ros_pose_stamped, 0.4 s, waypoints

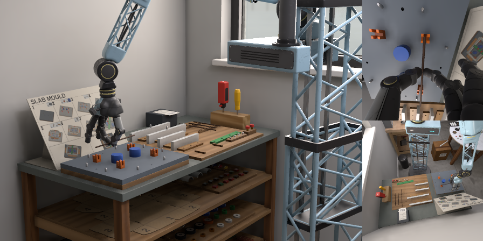R 591 443 968, 2 -5 -100, 97 24 0, 0, tips 0 -13 175, 30 95 176, 0 10 177, -30 95 176. Base. Camera -1216 1608 1543, 75 -63 -23, -64 -76 -1
pose: {position: {x: 0.5912, y: 0.4430, z: 0.9684}, orientation: {x: 0.617, y: 0.787, z: -0.015, w: 0.022}}
gripper: {position: 0.0000}
thumb: {thumb_x: 0.0000, thumb_y: -0.0130, thumb_z: 0.1751}
index: {index_x: 0.0303, index_y: 0.0946, index_z: 0.1760}
middle: {middle_x: 0.0000, middle_y: 0.0101, middle_z: 0.1773}
ring: {ring_x: -0.0303, ring_y: 0.0948, ring_z: 0.1762}
base: {forward: 0.0000, left: 0.0000, turn_left: 0.000}

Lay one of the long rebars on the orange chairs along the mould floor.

pose: {position: {x: 0.5881, y: 0.4528, z: 0.9433}, orientation: {x: 0.626, y: 0.779, z: -0.016, w: 0.022}}
thumb: {thumb_x: 0.0000, thumb_y: 0.0013, thumb_z: 0.1688}
index: {index_x: 0.0303, index_y: 0.0943, index_z: 0.1762}
middle: {middle_x: 0.0000, middle_y: -0.0136, middle_z: 0.1649}
ring: {ring_x: -0.0303, ring_y: 0.0953, ring_z: 0.1762}
